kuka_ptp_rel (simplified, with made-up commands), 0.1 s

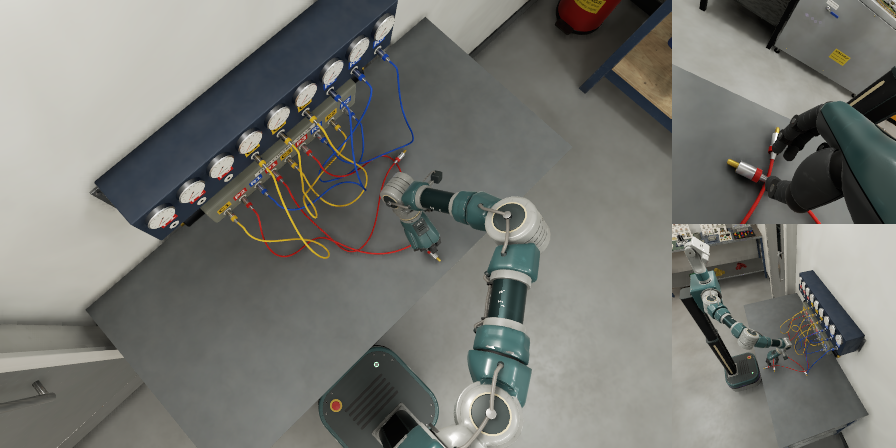R joints 75 63 -119 77 -77 86 22, 342 -439 56, -6 -10 -99, -99 16 4, 24, tips 15 27 124, 24 66 125, 6 66 125, -10 40 66, -22 39 60. Torso joints 866. Base. Camera 326 -86 1322, 16 -15 -97, -69 -72 0

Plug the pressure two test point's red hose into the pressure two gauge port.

PTP_REL {A1 -0.43, A2 0.67, A3 0.28, A4 -1.17, A5 0.11, A6 -0.59, A7 -2.19}
